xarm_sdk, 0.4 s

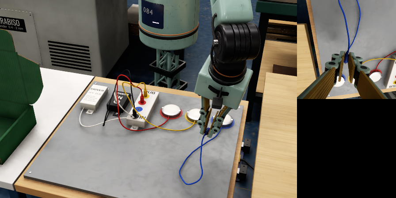R 672 609 104, -16 -22 -96, 22 -96 18, 11. Base. Camera 1480 1013 853, -64 -49 -59, -61 80 -1
arm.set_servo_cartesian([671.8, 609.0, 104.5, 169.3, 11.5, 10.5])
arm.set_gripper_position(54)
base.move(0.0, 0.0, 0.0)

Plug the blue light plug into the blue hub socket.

arm.set_servo_cartesian([659.8, 545.1, 129.7, 159.7, -7.9, -6.0])
arm.set_gripper_position(0)
